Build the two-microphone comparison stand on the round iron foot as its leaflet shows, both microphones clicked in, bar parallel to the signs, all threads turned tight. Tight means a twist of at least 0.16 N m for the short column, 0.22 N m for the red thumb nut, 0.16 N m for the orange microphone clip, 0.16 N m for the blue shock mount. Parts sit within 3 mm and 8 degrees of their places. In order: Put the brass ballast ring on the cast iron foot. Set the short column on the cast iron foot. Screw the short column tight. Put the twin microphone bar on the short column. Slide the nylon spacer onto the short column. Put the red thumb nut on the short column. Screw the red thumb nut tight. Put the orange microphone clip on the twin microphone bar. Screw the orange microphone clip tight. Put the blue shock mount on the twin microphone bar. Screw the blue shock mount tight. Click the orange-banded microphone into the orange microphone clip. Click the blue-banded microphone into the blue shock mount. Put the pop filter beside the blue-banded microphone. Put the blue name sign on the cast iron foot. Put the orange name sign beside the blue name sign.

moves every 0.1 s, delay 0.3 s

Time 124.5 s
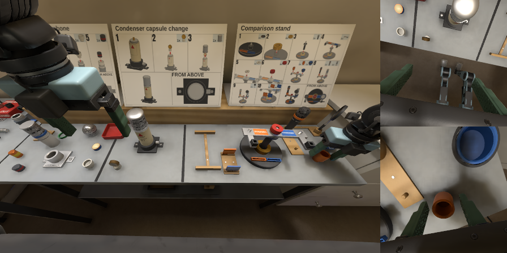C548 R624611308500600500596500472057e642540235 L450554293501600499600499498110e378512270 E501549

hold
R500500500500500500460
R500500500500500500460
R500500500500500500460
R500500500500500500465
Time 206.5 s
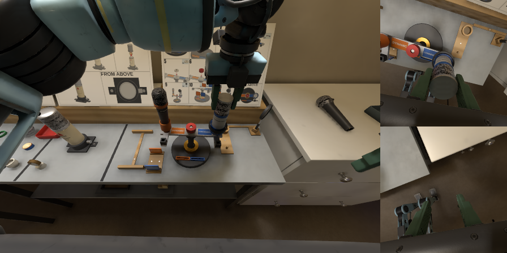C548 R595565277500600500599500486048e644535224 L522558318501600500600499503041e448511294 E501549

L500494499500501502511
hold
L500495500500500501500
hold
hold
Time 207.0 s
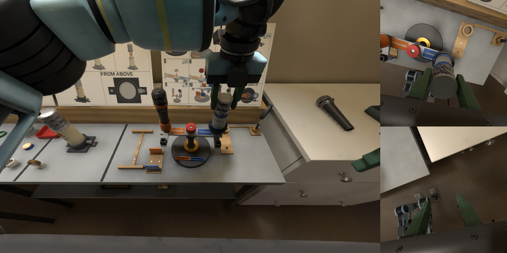C548 R595565278500600500599500486048e644535224 L522556318500600500600500503052e449510293 E501549

hold
hold
R498500507500507500540 L500494499
R495500516500516500540 L500486499
R491500529500529500537 L500476500
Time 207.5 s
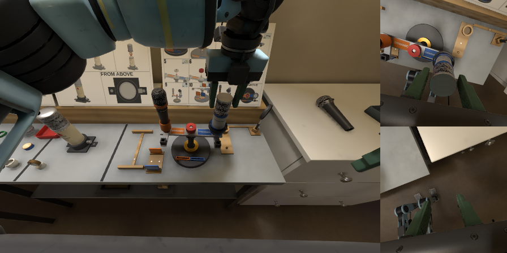C548 R595565278500600500599500486048e644535224 L522556318500600500600500503052e449510293 E501549

R487500541500540501500 L500470500
R485500547500546501500e487483540 L496475498
R485500549500549500500 L488484496
R484499550500549500500 L472492492e470490500
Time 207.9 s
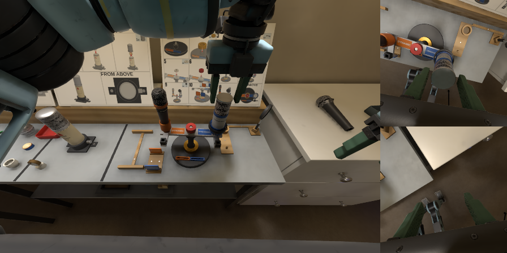C548 R592565287500600500589500455088e642531236 L522548318500600500600500503052e451506291 E501549

R484500549500549501500 L458498488
R484500550501550500500 L448500484
R484500550501550500500 L444501482
R484502549500549500500e471489535 L442500481
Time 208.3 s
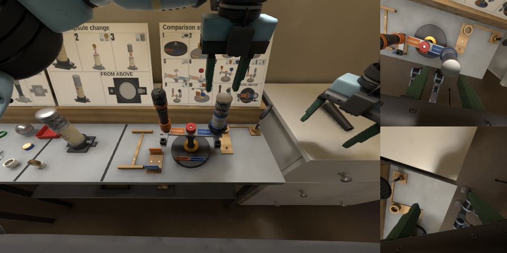C548 R586565306500600499544499410089e636526250 L515542316500600500600500503052e444503291 E501549

R485506549500548500500 L441500481
R487514544501543500500 L442500482e443505483
R489522536501536500500 L441501482e445505478
R494517523501523500500 L441500481
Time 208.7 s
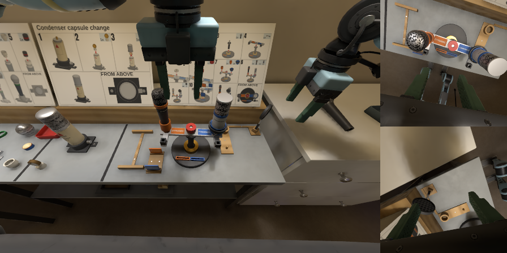C548 R580566328500600499469499405089e624521267 L491542308500600501600500503052e418503289 E501549

R497508511501511500500 L442500481
R499503504 L441500480
L441502481e453516464
L441509482e454520459
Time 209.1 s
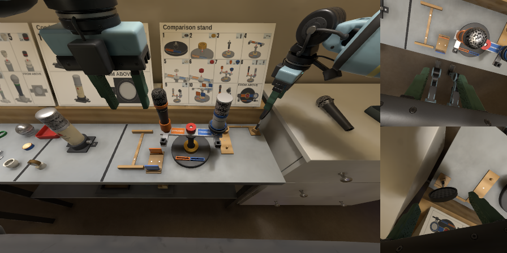C548 R575573344500600499424500435089e613523278 L463542299500600501600500503052e388508277 E501549

L441518481e456528456
L441531481499500500500e459535451
L443539482e464538446
L447540483e471534443
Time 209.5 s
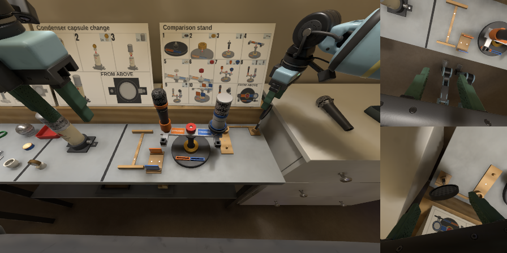C548 R575574344500600500423500436089e613523278 L440544292500600501600500503052e372514265 E501549

L455535486
L471523491
L486511495
L495504499
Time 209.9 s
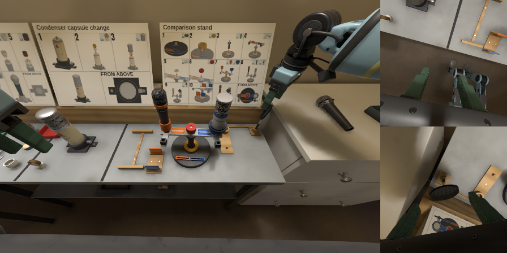C548 R575574344500600500423500436089e613523278 L413561283501600500600499503052e355533235 E501549

hold
hold
hold
R501505497
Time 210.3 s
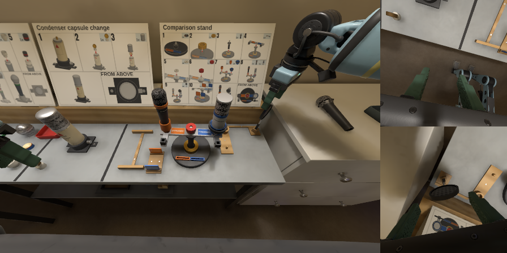C548 R575574344500600500423500436089e613523278 L407566281500600500600500503052e353535231 E501549

R502511496
R502520497
R500526499
R499525500 L500500500
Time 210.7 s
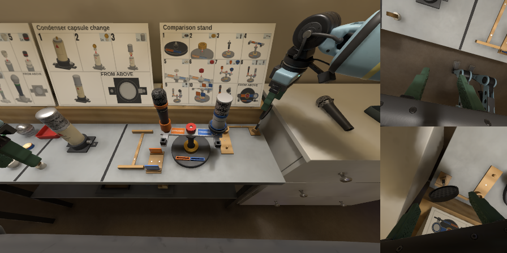C548 R575576343500600500423500436089e614524277 L407566281500600500600500503052e353535231 E501549

R499520500500500501500
R500510500
hold
R500500500
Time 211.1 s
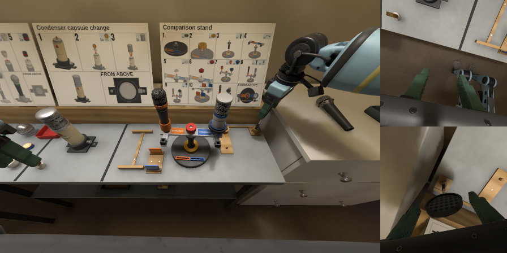C548 R575587343500600500424500436089e615528278 L407566281500600500600500503052e353535231 E501549

R500500500
R500500500500500500460
R500500500500500500460
R500500500500500500460
R500500500500500500460
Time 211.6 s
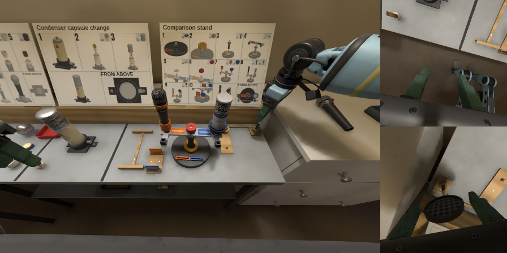C548 R575587343500600500424500436087e615529278 L407566281500600500600500503052e353535231 E501549

R500500500500500500490
R500500500500500500490
R500499500500500500490
R500493500
R500485500
R500474500
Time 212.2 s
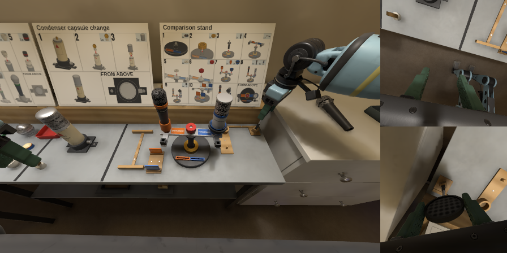C548 R575587343500600500424500436067e615529278 L407566281500600500600500503052e353535231 E501549

R499464499500499499500
R494457494500493499500e496480498
R488455487500485500500e497478496
R478455475500472500500e498479495
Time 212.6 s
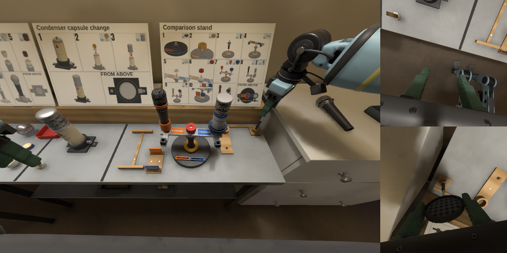C548 R575579343500600500424500436067e614525277 L407566281500600500600500503052e353535231 E501549

R468456465500460500500e498482495
R463457461500454500500e495480496
R462460459499451499500
R461470458499450499500
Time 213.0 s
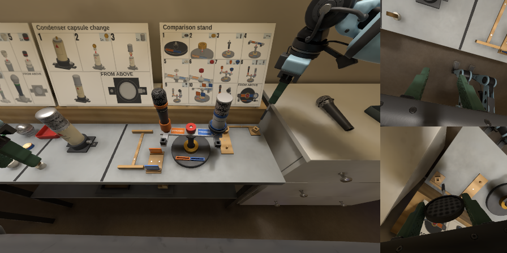C548 R570561337500600500442500419067e614517275 L407566281500600500600500503052e353535231 E501549

R461482458499450500500
R461492458499451500500
R461499460499450500500e486497509
R461504471499450501500e481499513
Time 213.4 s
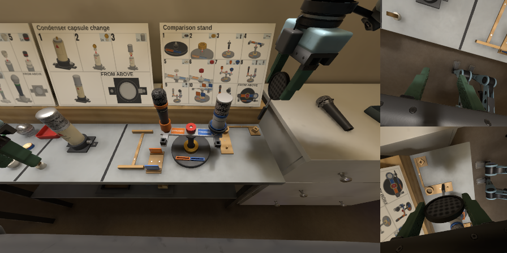C548 R551543317501600500520500402067e610510275 L407566281500600500600500503052e353535231 E501549

R461507484500452501500e476504518
R463517498500454500500e474511521
R469525509500460500500e475516520
R479521510499472501500
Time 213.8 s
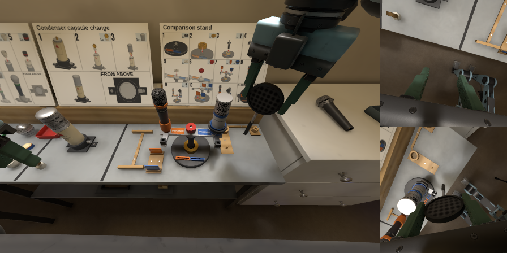C548 R536542304501600500576500435067e605509279 L407566281500600500600500503052e353535231 E501549

R488512506500485501500
R495505502501494500500
hold
hold
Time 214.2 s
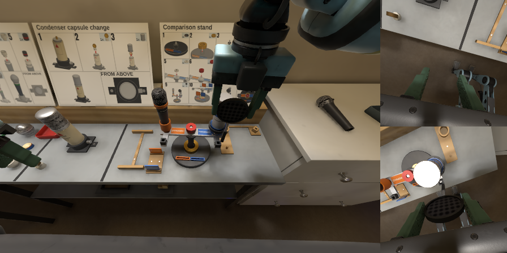C548 R522551305500600499600500491067e594515287 L407566281500600500600500503052e354535231 E501549

hold
R501502502499500500500
R501504503
R501506502
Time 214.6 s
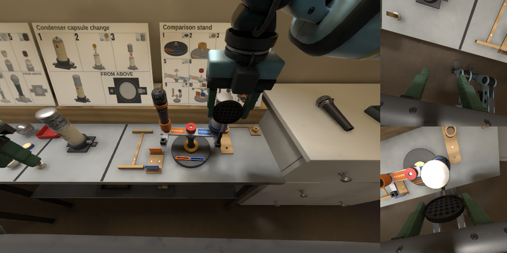C548 R521552306501600500600499494067e593515288 L407566281500600500600500503052e353535231 E501549

R501508500
R500511500
R500512500
R500508500
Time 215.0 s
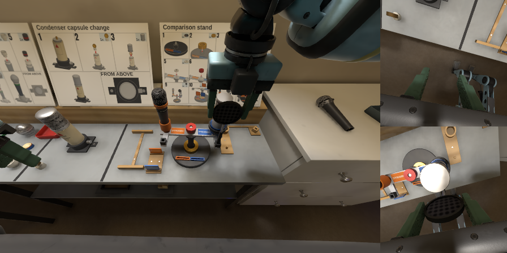C548 R522554306501600499600499494067e594517288 L407566281500600500600500503052e353535231 E501549

hold
hold
R500501500500500500510
hold
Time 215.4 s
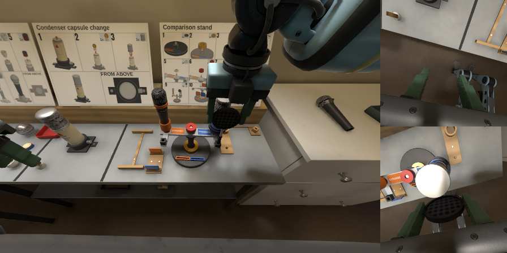C548 R522558306501600499600499494067e594518288 L407566281500600500600500503052e353535231 E501549

hold
hold
hold
R500500500500500500492
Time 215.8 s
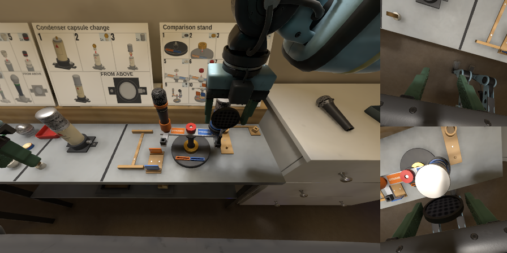C548 R522558306501600499600499494077e594518288 L407566281500600500600500503052e353535231 E501549

hold
hold
R500500500500500500503
hold
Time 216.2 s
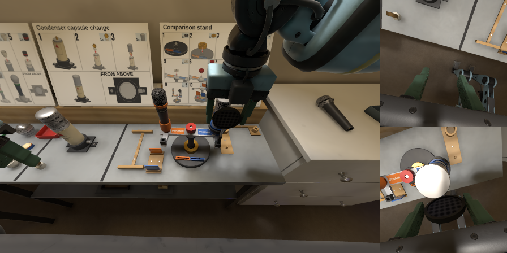C548 R522558306501600499600499494069e594519288 L407566281500600500600500503052e353535231 E501549

hold
hold
hold
hold
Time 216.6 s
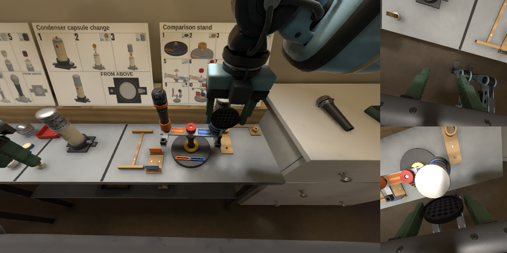C548 R522558306501600499600499494072e594519288 L407566281500600500600500503052e353535231 E501549

R500500500500500500509
hold
hold
hold
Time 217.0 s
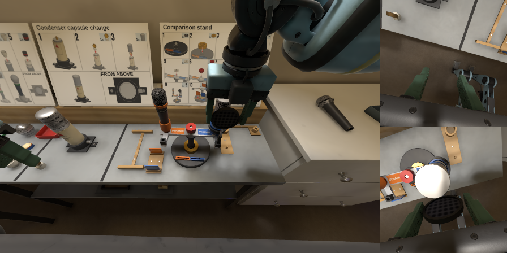C548 R522558306501600499600499494076e594519288 L407566281500600500600500503052e353535231 E501549

hold
hold
R500500500500500500488
hold
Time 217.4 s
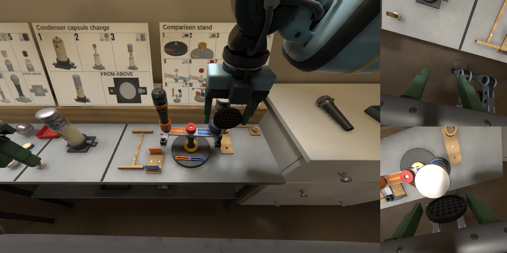C548 R522558306501600499600499494081e594519288 L407566281500600500600500503052e353535231 E501549

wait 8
R500500500500500500503
hold
hold
hold
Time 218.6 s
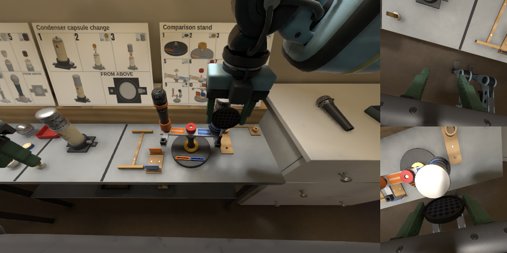C548 R522558306501600499600499494069e594519288 L407566281500600500600500503052e353535231 E501549

hold
hold
R500500500500500500509
hold
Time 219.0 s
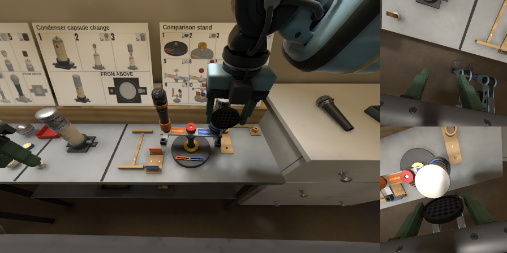C548 R522558306501600499600499494072e594519288 L407566281500600500600500503052e353535231 E501549

hold
hold
hold
hold
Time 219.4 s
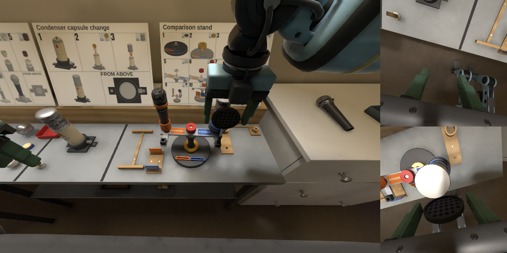C548 R522558306501600499600499494081e594519288 L407566281500600500600500503052e353535231 E501549

hold
hold
R500494500
R500485500
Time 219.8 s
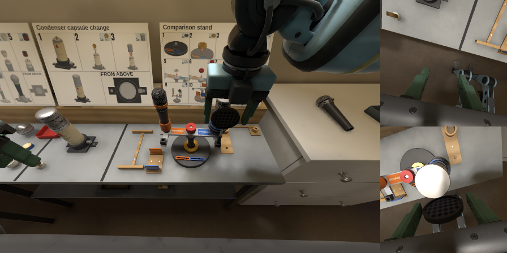C548 R522558306501600499600499494081e594519288 L407566281500600500600500503052e353535231 E501549

R500474500e496480495
R499467499e495470491
R499469499e495475492
R500478500e496485495
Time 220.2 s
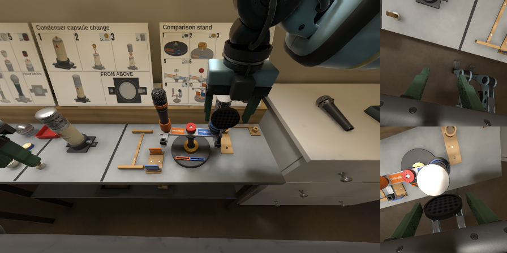C548 R522554306501600499600499494081e593514287 L407566281500600500600500503052e353535231 E501549

R501489501e497493498
Re499499500
R500499500
hold
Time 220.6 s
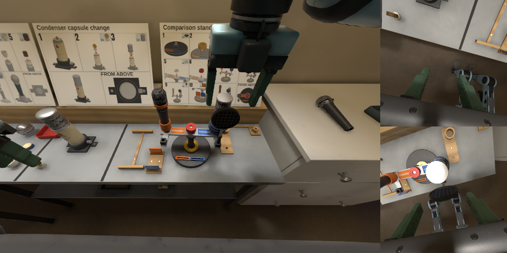C548 R522542306500600499600499494081e592507285 L407566281500600500600500503052e353535231 E501549

hold
hold
B498502500
B492507500
R499500499 B484514500
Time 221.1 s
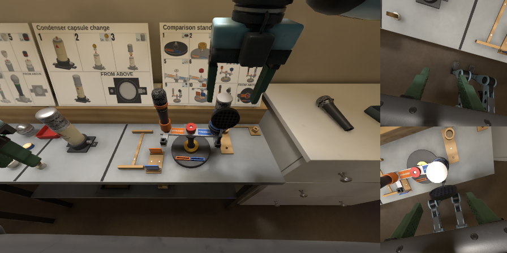C548 R522542306500600499600499494081e592507285 L407566281500600500600500503052e353535231 E501549

B476521500
B470526499
B466530499
B463532500
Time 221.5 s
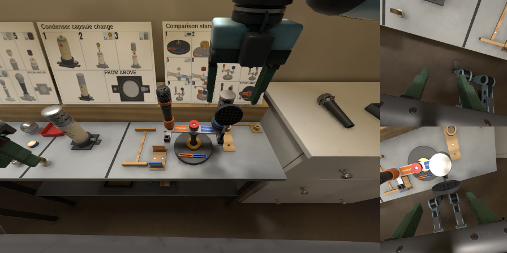C549 R522542306500600499600500494081e593507286 L406566281500600500600500503052e354535232 E501549

B463532500
B465531499
B469527499
B475522500
